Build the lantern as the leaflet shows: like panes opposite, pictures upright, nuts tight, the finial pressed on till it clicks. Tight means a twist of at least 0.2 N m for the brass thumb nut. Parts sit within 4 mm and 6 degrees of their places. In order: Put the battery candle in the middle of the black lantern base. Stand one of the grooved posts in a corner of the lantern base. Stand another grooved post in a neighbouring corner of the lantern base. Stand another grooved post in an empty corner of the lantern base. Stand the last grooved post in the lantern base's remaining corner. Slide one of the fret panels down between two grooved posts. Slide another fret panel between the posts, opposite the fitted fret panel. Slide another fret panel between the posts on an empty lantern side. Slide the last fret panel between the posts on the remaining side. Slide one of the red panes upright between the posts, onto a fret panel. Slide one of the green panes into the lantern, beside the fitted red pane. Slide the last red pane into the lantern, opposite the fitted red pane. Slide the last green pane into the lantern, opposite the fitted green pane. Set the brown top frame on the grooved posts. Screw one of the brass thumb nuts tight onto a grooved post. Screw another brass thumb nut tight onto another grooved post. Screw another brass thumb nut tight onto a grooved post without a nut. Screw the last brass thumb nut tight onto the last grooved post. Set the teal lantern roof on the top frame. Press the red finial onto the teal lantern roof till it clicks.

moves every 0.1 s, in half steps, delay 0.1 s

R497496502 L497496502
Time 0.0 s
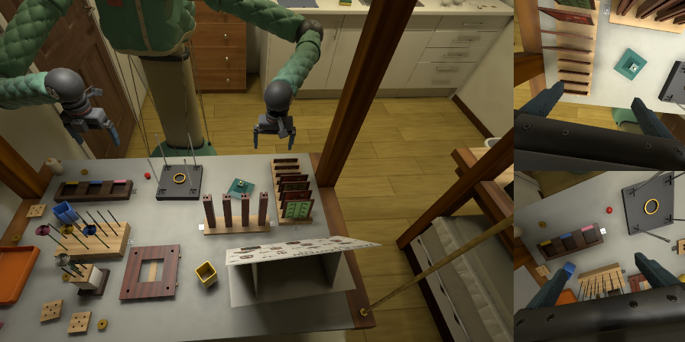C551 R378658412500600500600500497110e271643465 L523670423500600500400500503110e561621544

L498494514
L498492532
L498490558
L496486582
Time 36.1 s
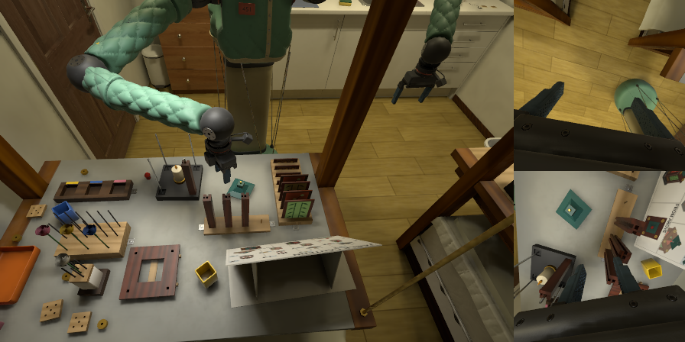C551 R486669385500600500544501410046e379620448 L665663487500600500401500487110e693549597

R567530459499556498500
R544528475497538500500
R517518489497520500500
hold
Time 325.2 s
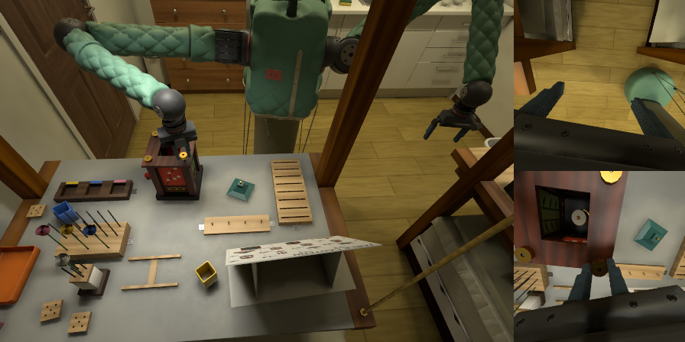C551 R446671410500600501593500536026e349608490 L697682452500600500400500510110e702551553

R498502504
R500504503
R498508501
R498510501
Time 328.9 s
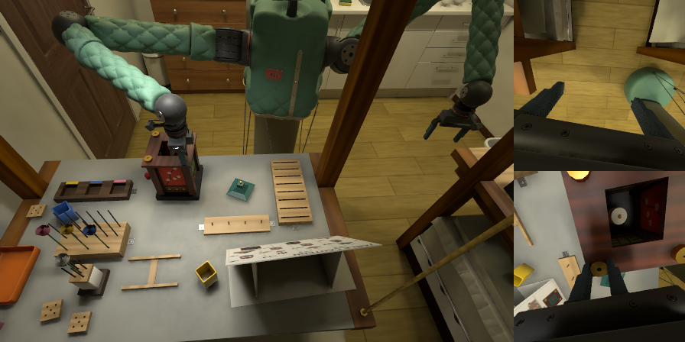C551 R446674410500600500511500599024e351602490 L697682452500600500400500509110e702551553

R498498501500566500500
R498498501500526500500
hold
hold
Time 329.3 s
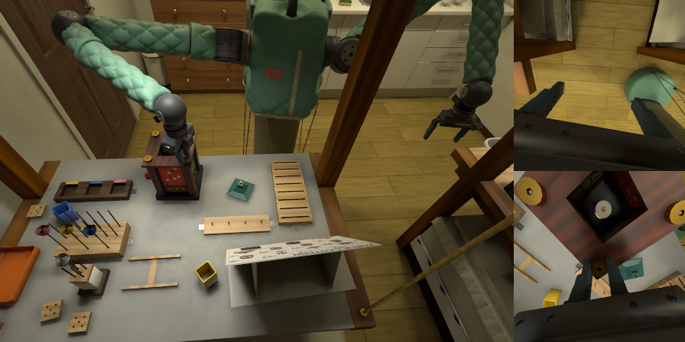C551 R446674410500600500540500592024e351602490 L697682452500600500400500510110e702551553

R498500501500500500512
hold
hold
hold
hold
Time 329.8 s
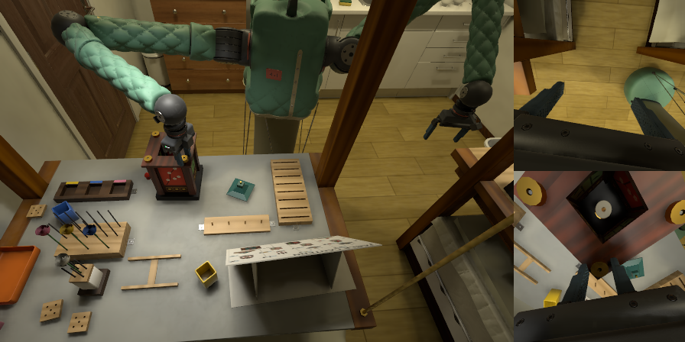C551 R446674409500600500540500592036e351602490 L697682452500600500400500510110e702551553

hold
R500496503500456500500
R500496503500412500500e500498497
R498498501500394500500
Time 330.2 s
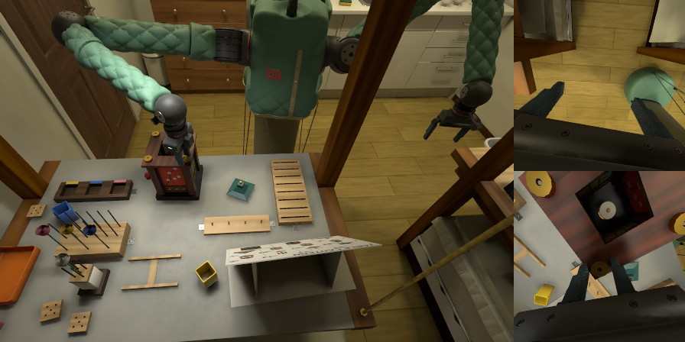C551 R446674410500600501511499599036e351602490 L697682452500600500400500509110e702551553

R498498501498390501500
R500498503500394500500e499502496
R498498504500392500500
R498498501500392500500e501502494
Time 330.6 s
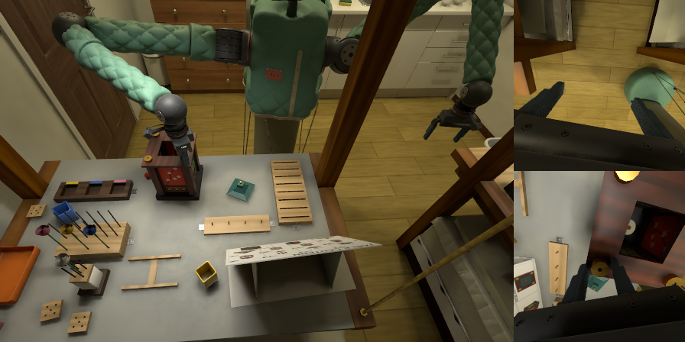C551 R446674410500600500437500578036e350603490 L697682452500600500400500510110e702551553

R498500501500392500500
R498498501500392500500e502502493
R498498504500392500500
R500496503499392498500e502504496
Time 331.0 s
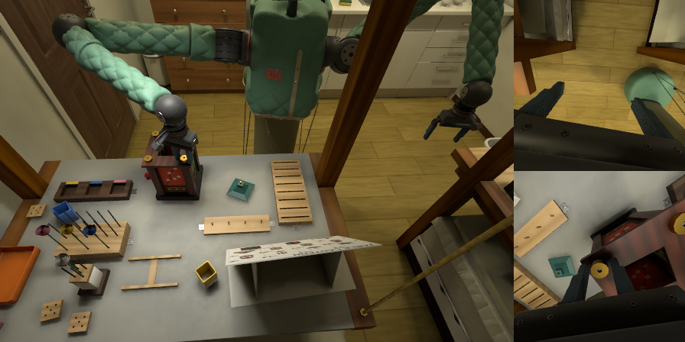C551 R446674410499600500401499510036e350604490 L697682452500600500400500510110e702551553

R500498503499392498500
R498498501500392500500e502502493
R498498501500390500500
R498496501500390500500e502500496
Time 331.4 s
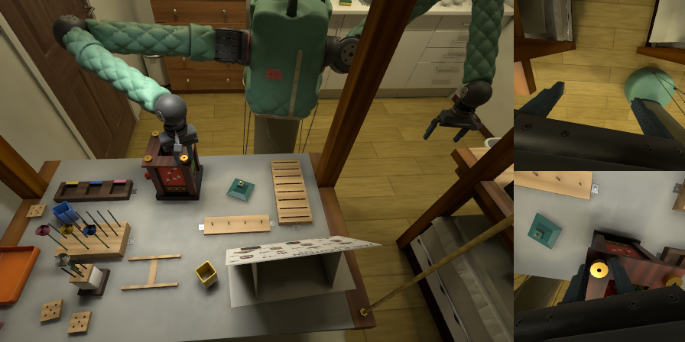C551 R446674409500600500422500437036e350606490 L697682452500600500400500509110e702551553

R500498503500392500500
R500498503500394500500e502504493
R500498503500392500500
R500498503500394500500e502500493
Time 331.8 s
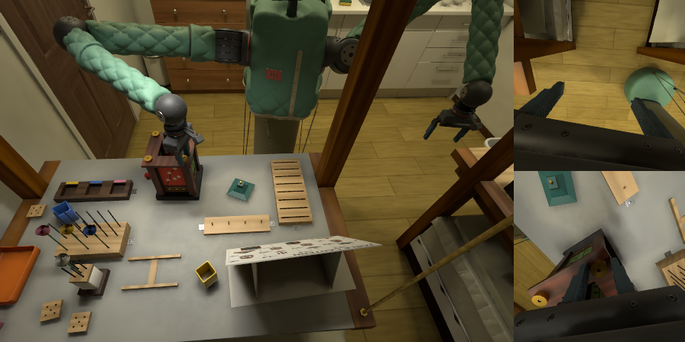C551 R446674410500600500490500400036e350607490 L697682452500600500400500509110e702551553

R500500503500394500500
R498498501500394500500e500500497
R497498502502390499500
R500496503500394500500
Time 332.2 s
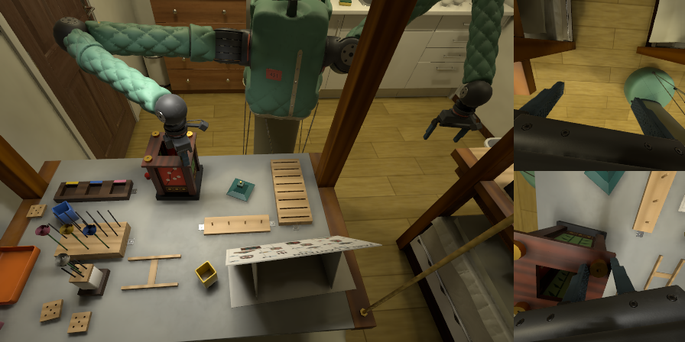C551 R446674410500600500563500423036e350607490 L697682452500600500400500509110e702551553

R500498503500394500500e501502494
R500498503500394500500
R498498501500390500500e504500492
R498500501500392500500
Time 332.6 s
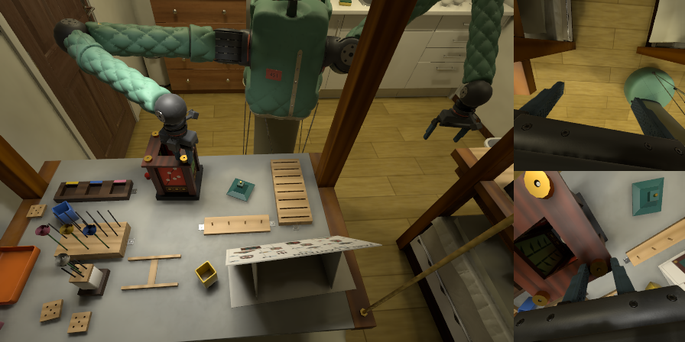C551 R446674410500600500599500489036e349608490 L697682452500600500400500510110e702551553

R498498501500398500500e502500493
R498498504500436500500
R500496503500474500500
R500498503
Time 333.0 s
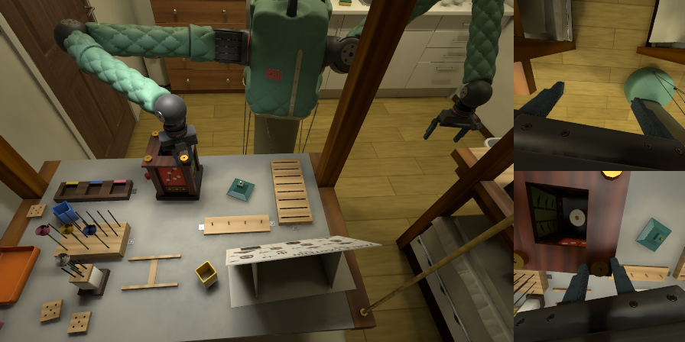C551 R446674410500600500593500537036e349609490 L697682452500600500400500510110e702551553

hold
R500498503500502500474
hold
hold
hold
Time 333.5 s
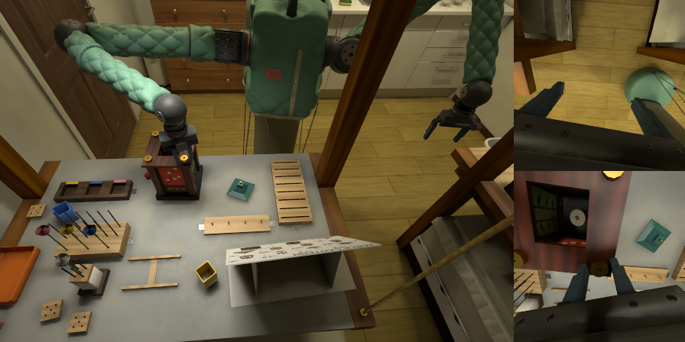C551 R446674410500600500593500537025e349609490 L697682452500600500400500510110e702551553

hold
hold
R498498501500542500500
R498498501500586500500e502496496
R498498501500604500500
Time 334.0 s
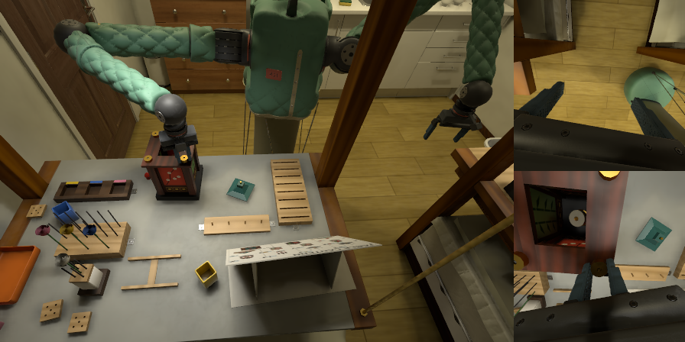C551 R446674410500600500598500518024e349608490 L697682452500600500400500510110e702551553

R498498501500608500500e503494495
R500498503500606500500
R500498503498610501500e503492495
R500498503500608500500
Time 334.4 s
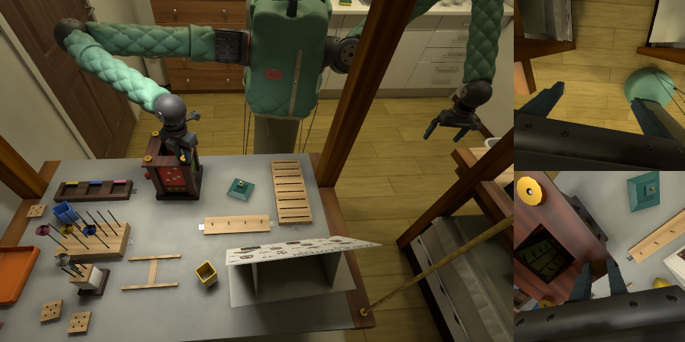C551 R446674410500600500582500443024e350608490 L697682452500600500400500510110e702551553

R500498503500608500500e503492495
R500498503500608500500
R500498503500608500500
R500498500500608500500e504494492
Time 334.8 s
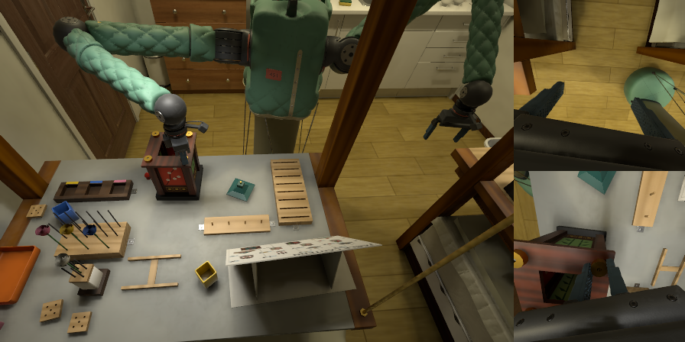C551 R446674410500600500517500401024e350607490 L697682452500600500400500510110e702551553

R500498500500606500500
R500498500500608500500e503490495
R500498500500610500500
R500498500500608500500e503492495
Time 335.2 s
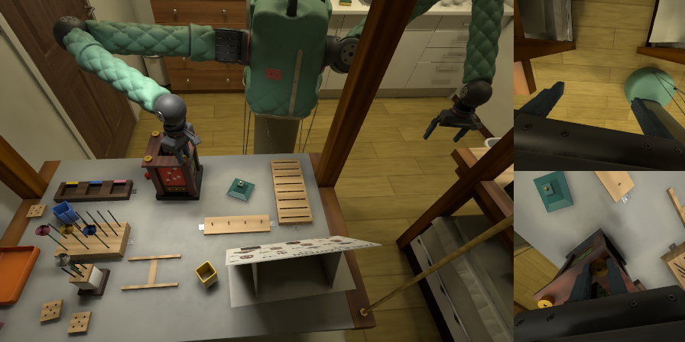C551 R446674410500600500443500418024e350606490 L697682453500600500400500510110e702551553

R500498500500606500500
R500498500500610500500e504494492
R500498500500608500500
R500498500500606500500e503490495
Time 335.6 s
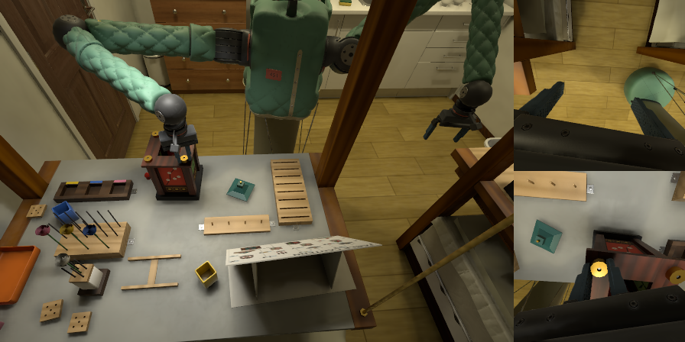C551 R446674410500600500401500483024e350605490 L697682452500600500400500510110e703551553

R500498500500606500500
R498498501500608500500e505492493
R498498501500608500500
R498498501500606500500e505490493
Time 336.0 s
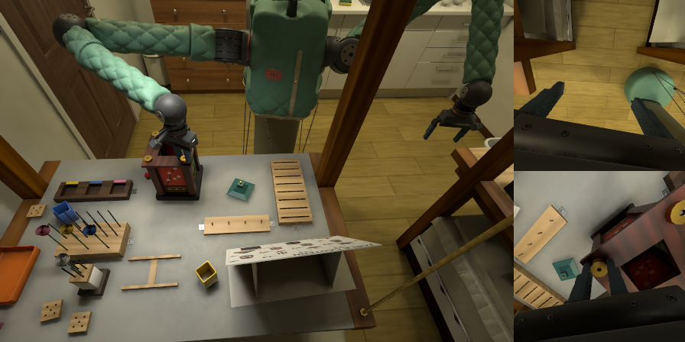C551 R446674410500600500418500557024e350604490 L697682452500600500400500509110e702551553

R498498501500606500500
R498498501500608500500
R498498501500610500500e505490493
R498498501500608500500
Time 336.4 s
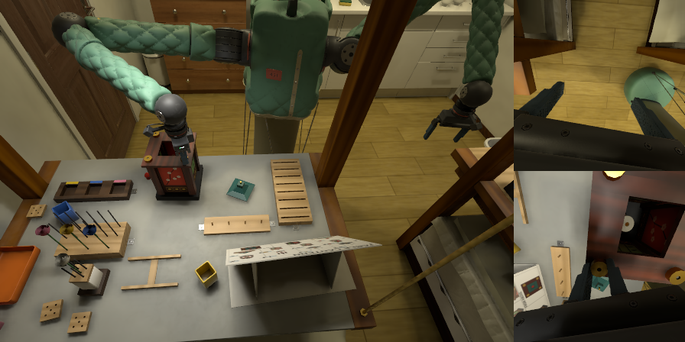C551 R446674410500600500481500598024e350603490 L697682452500600500400500509110e702551553

R498498501500602500500
R498498501500564500500
hold
hold
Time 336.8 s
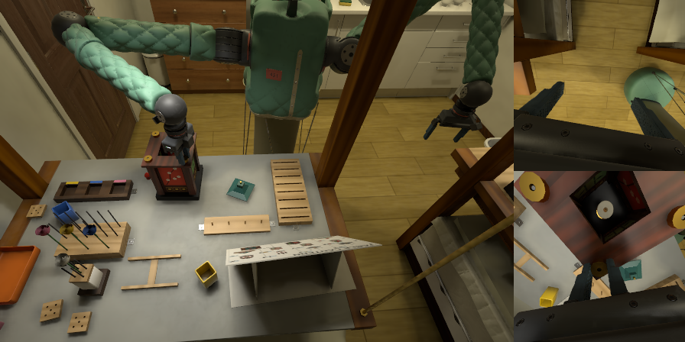C551 R446674410500600500539500592024e350603490 L697682452500600500400500510110e702551553

hold
R498498501500500500512
hold
hold
hold
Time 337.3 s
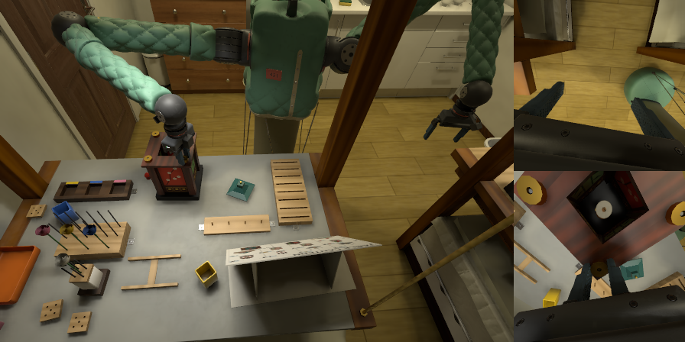C551 R446674410500600500539500592036e350603490 L697682452500600500400500510110e702551553

hold
hold
R500498503500456500500e502492496
R500498503500414500500
R500498503500396500500
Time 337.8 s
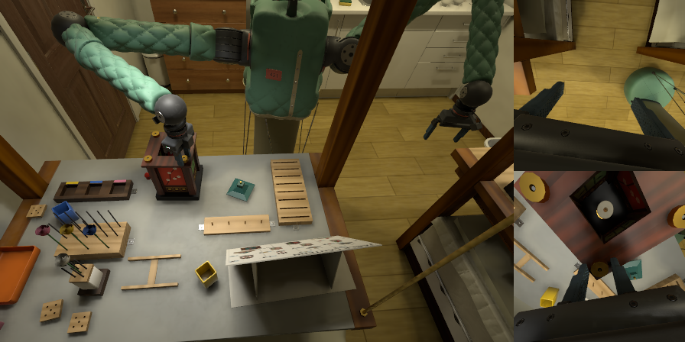C551 R446674410500600500519500598036e351602490 L697682452500600500400500510110e702551553

R497498502500392500500e500504497
R498498501500390500500
R498498501500392500500
R500498503500394500500e501504494
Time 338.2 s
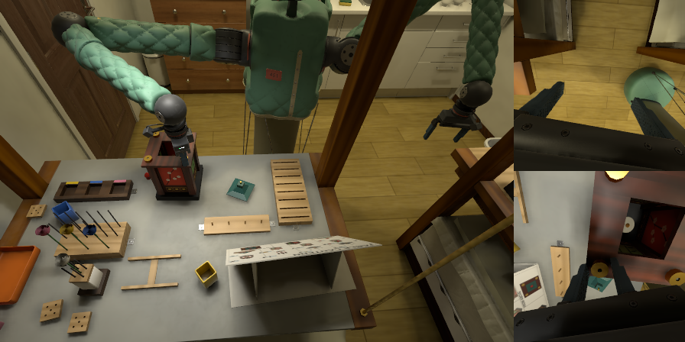C551 R446675410500600500445500583036e350604490 L697682452500600500400500509110e702551553

R498498504500390500500
R500498503500394500500e501500494
R498498501500394500500
R498496501499392498500e502504496
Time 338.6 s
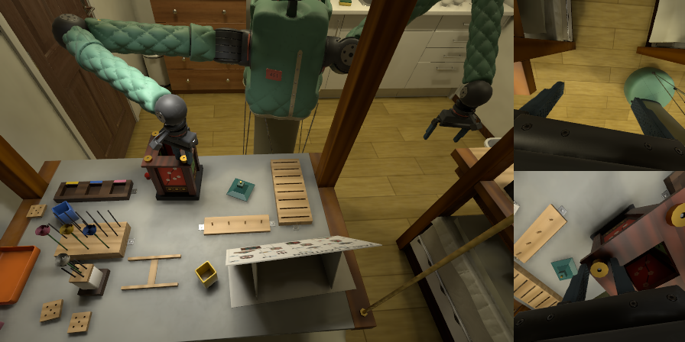C551 R446675410500600500402500520036e350604490 L697682452500600500400500510110e702551553

R500498503499390498500
R500498503500394500500e501504494
R498498501500394500500
R498498501500392500500e502500493
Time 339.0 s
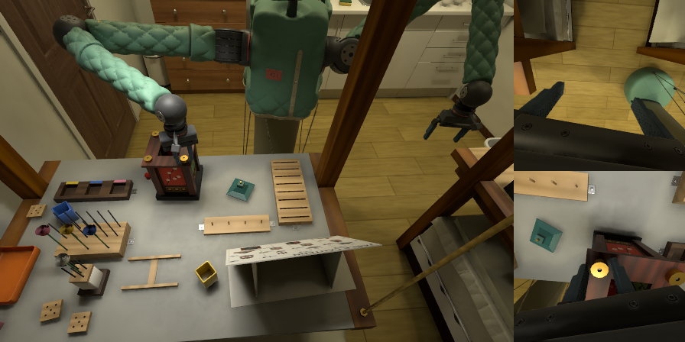C551 R446674410500600500417500445036e350606490 L697682452500600500400500509110e702551553

R500498503500390500500
R500498503500392500500e500498497
R498498504500394500500
R500498503500392500500
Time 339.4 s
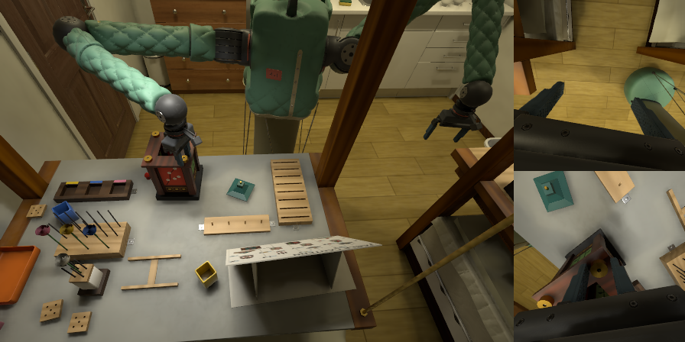C551 R446675410500600500481500402036e350606490 L697683452500600500400500509110e702551553

R498498501500394500500e501502494
R498498501500392500500
R498498501500394500500
R500500503502394499500e502504493
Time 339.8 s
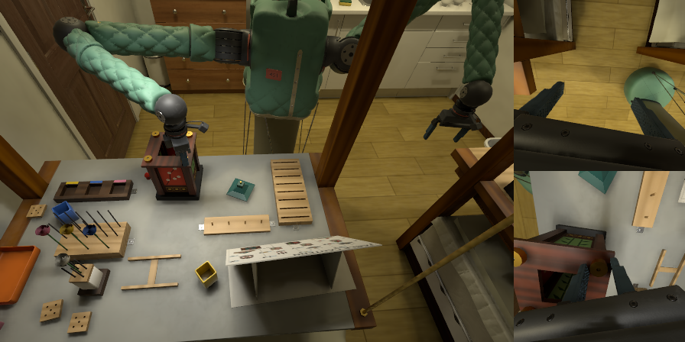C551 R446674410500600500556500417036e350608490 L697682452500600500400500510110e702551553

R500498503502394499500
R500496503500392500500e500496497
R498498504500394500500
R500498503500394500500
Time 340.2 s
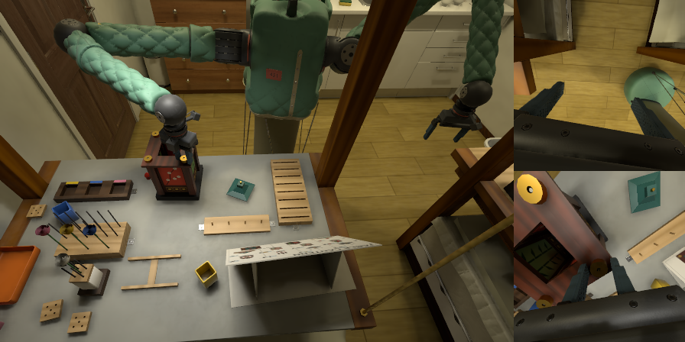C551 R446674410500600500598500480036e350608490 L697682452500600500400500510110e702551553

R498498501500398500500e501502494
R498498501500436500500
R500498503500474500500
R500498503
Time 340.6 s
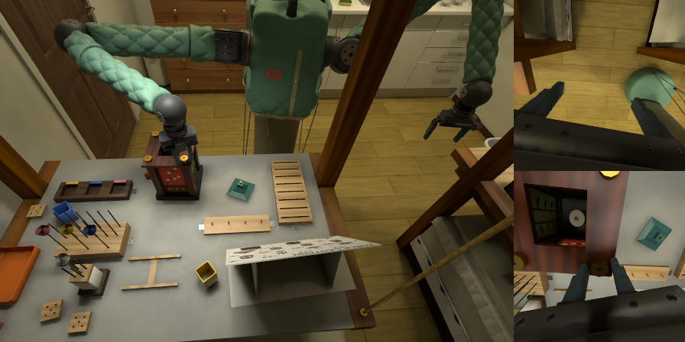C551 R446675410500600500593500537036e349609490 L697682452500600500400500510110e702551553

hold
R498498501500502500474
hold
R500498503
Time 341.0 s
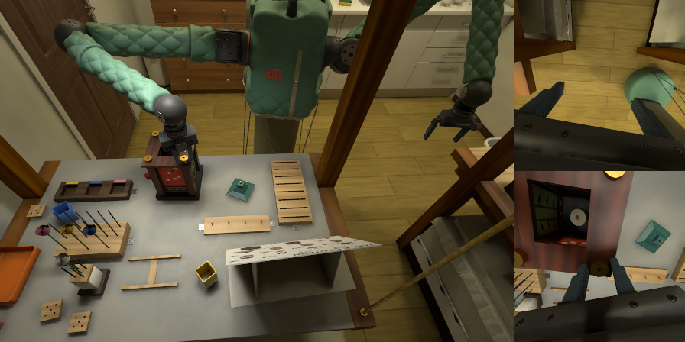C551 R446675410500600501593500538026e350609490 L697682452500600500400500510110e702551553

hold
hold
hold
R498498501498544501500
R498498501498588501500e500494497
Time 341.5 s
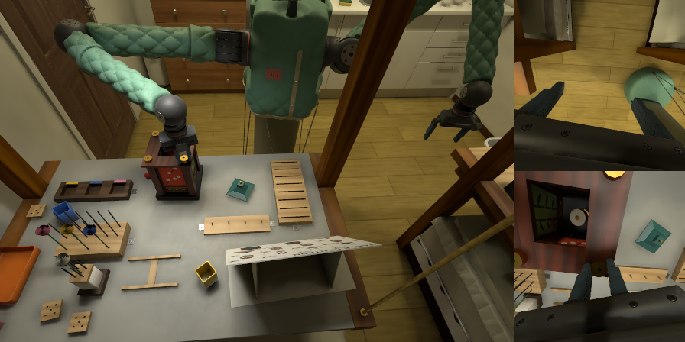C551 R446675410500600501596500527024e349609490 L697682452500600500400500510110e702551553

R500498503498606501500
R500498503498608501500
R500498503500608500500e502494496
R500498503500608500500
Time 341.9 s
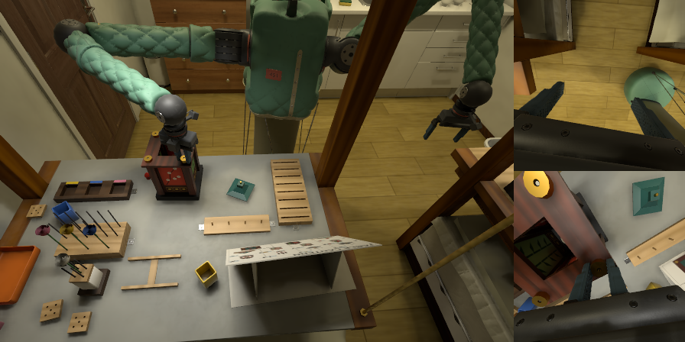C551 R446675410500600500588500452024e350608490 L697682452500600500400500510110e702551553

R500498503500608500500
R500498503500608500500e503496495
R500498503500608500500
R501498502500606500500e503490495
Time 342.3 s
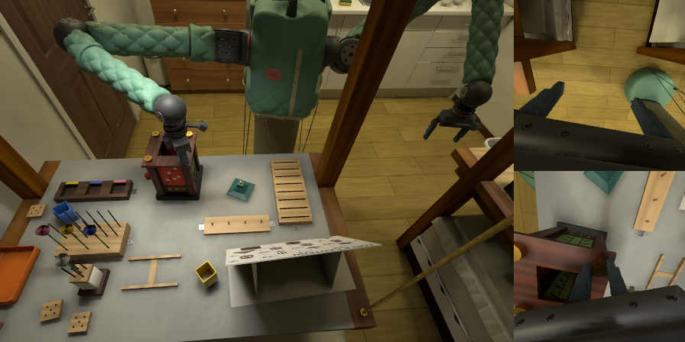C551 R446675410500600500527500404024e350607490 L697682452500600500400500510110e702551553

R501498502500606500500
R501498502500610500500e502490496
R500498500500606500500
R500498500500606500500
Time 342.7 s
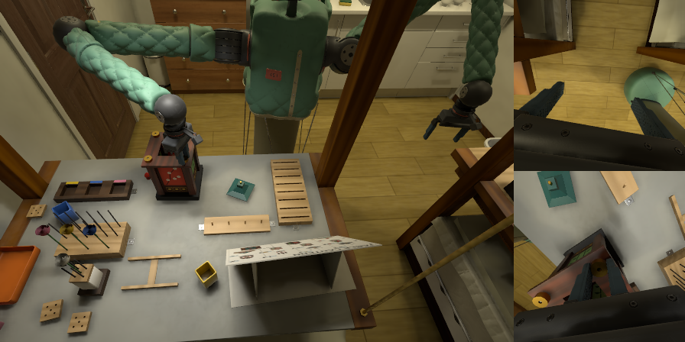C551 R446675410500600500452500412024e350606490 L697682452500600500400500510110e702551553

R500498500500608500500e504496492
R500498500500610500500
R500498500500610500500e505488493
R500498500500608500500
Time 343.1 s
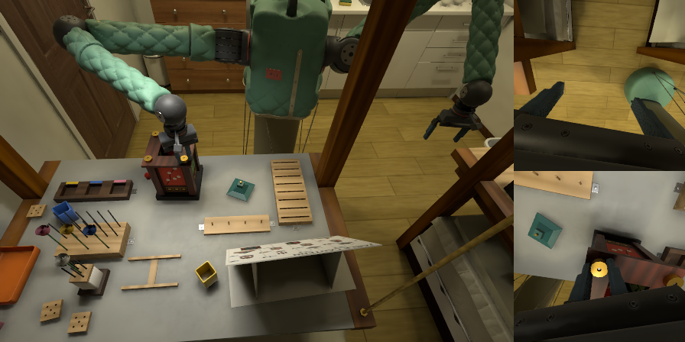C551 R446675410500600500404500472024e350605490 L697682452500600500400500510110e702551553

R500498500500610500500
R500498500500610500500e505494491
R499498498500610500500
R499498498500610500500e505488493
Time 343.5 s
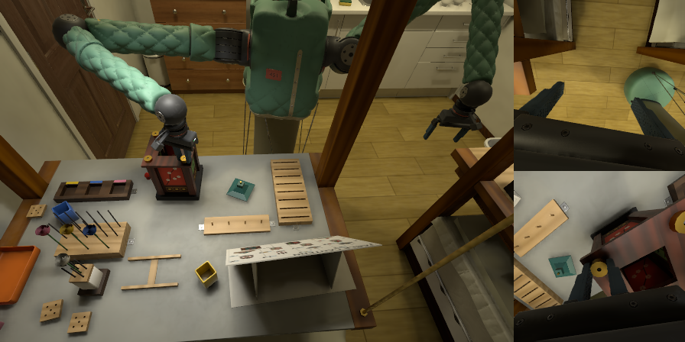C551 R446675410500600500413500549024e350604490 L697682452500600500400500510110e702551553

R497498500500606500500
R497498500500606500500
R497498500500608500500e505488493
R497498500500608500500
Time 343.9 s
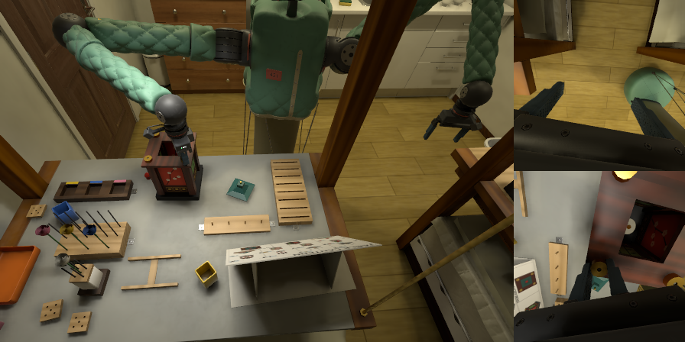C551 R446675410500600500472500596024e350603490 L697682452500600500400500509110e702551553

R498498501500610500500
R498498501500602500500e502494496
R498498501500564500500
hold
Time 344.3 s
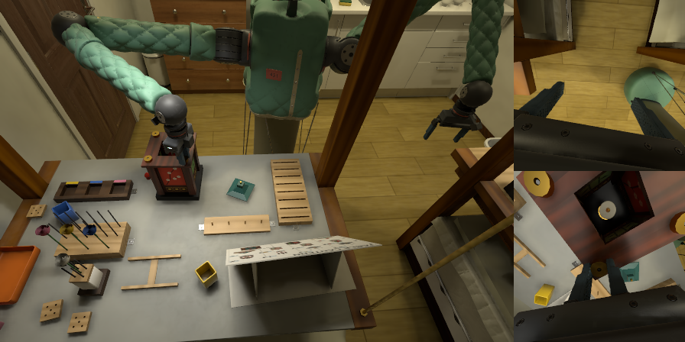C551 R446675410500600500538500593024e351602490 L697682452500600500400500509110e702551553

R498498501500504500500
hold
hold
R498498501500500500512
hold
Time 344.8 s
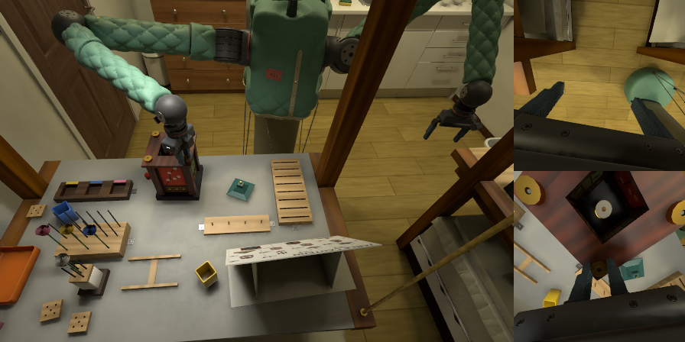C551 R446675410500600500540500592024e351602490 L697682452500600500400500510110e702551553

hold
hold
hold
hold
R498496504500456500500
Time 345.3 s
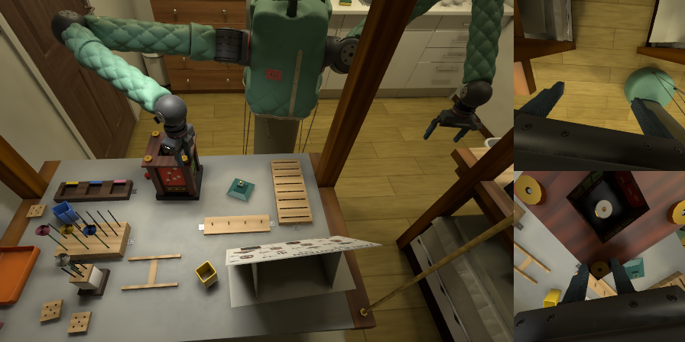C551 R446675410500600500540500592036e351602490 L697682452500600500400500510110e702551553

R498498504500412500500e502500496
R498498501500394500500
R498498501500394500500
R500498503500392500500e499504496
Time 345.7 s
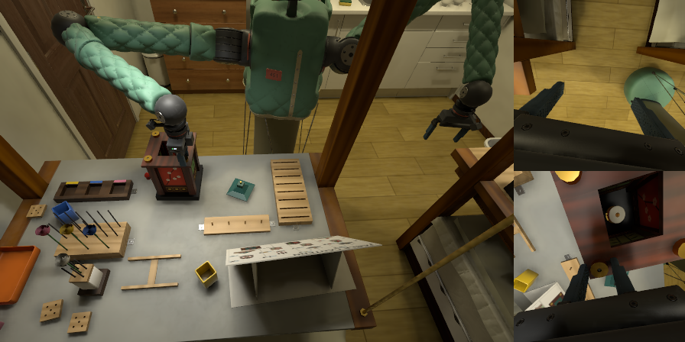C551 R446675410500600500481500598036e350603490 L697682452500600500400500509110e702551553

R500498503500392500500
R498498501500392500500
R498498501500392500500e501504494
R498498501500392500500
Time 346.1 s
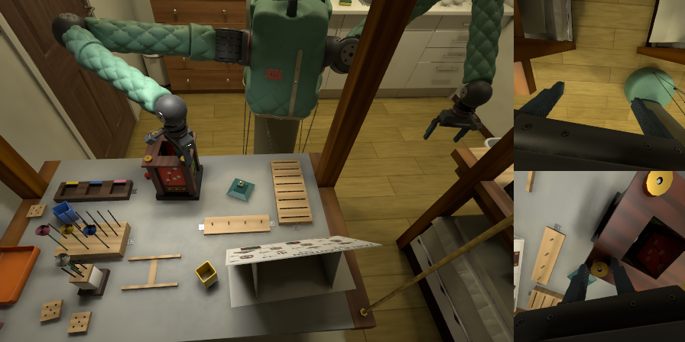C551 R446675410500600501417499556036e350604490 L697682452500600500400500510110e702551553

R500496503500392500500e501502494
R500498503499390498500
R500498503499394498500e502504496
R498500504500394500500
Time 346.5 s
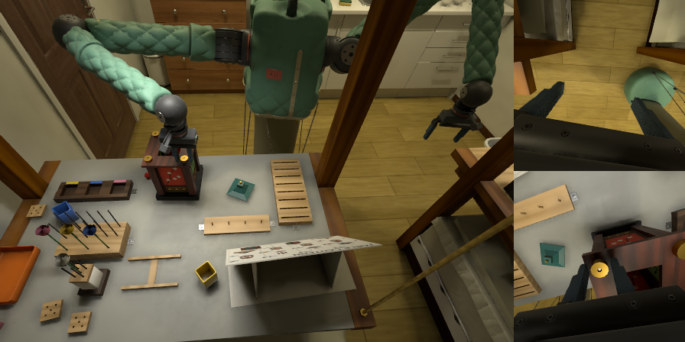C551 R446675410500600500402500480036e350605490 L697682452500600500400500510110e702551553

R498496501500394500500e500498497
R498498501500392500500
R498496501500392500500
R500498503500392500500e501504494
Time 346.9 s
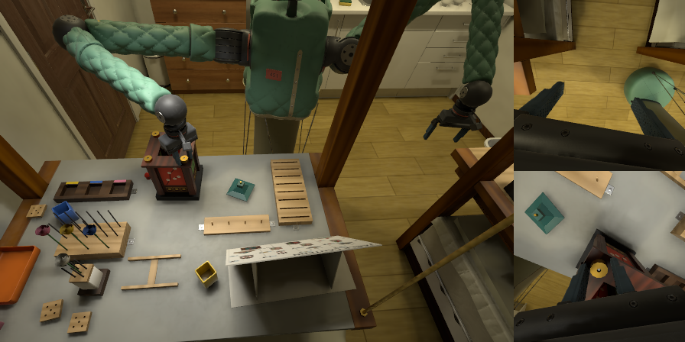C551 R446675410500600500444500417036e350606490 L697682452500600500400500509110e702551553

R500498503500392500500
R500498503500390500500e500498497
R500500503502400499500
R498498501500436500500
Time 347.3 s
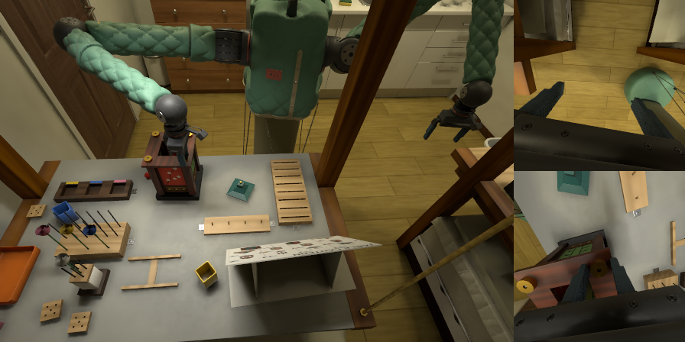C551 R446675410500600500519500402036e350607490 L697682452500600500400500510110e702551553

R498498501500474500500
hold
hold
R500498503500502500474
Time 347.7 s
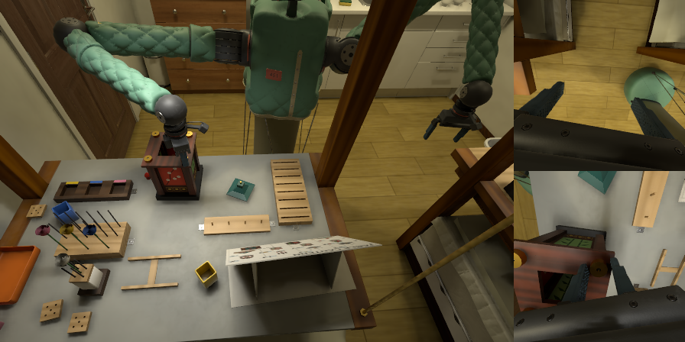C551 R446675409500600500538500407036e350607490 L697682452500600500400500510110e702551553

hold
hold
hold
hold
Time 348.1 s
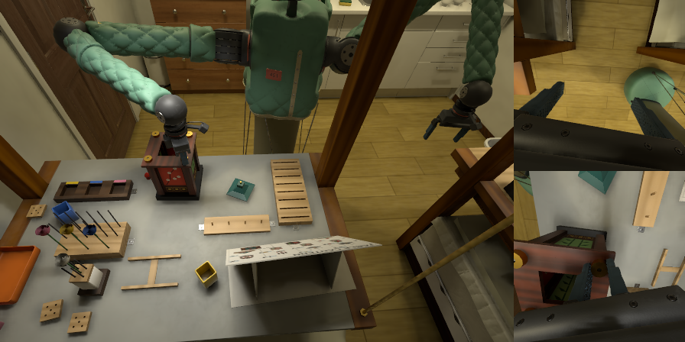C551 R446675410500600501537501407024e350607490 L697682452500600500400500510110e702551553

hold
R498498501499542498500
R498498501499584498500e502496499
R498498501498606501500
R498498501498604501500e503492495
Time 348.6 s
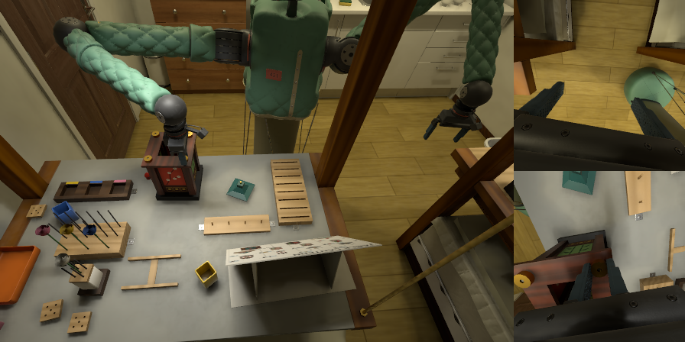C551 R446675410500600500490500400024e350607490 L697682452500600500400500509110e702551553

R498498501498606501500
R498498501498604501500e502492496
R498498501498606501500
R498498501498608501500e502490496
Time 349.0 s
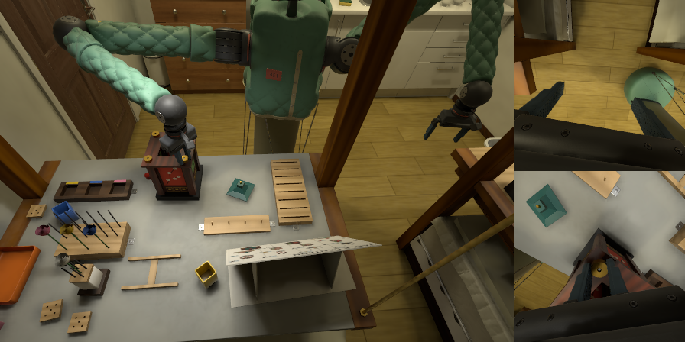C551 R446675410500600501424500435024e350606490 L697682452500600500400500510110e702551553

R498498501498606501500
R498498501498604501500
R498498501498604501500e503492495
R498498501498604501500
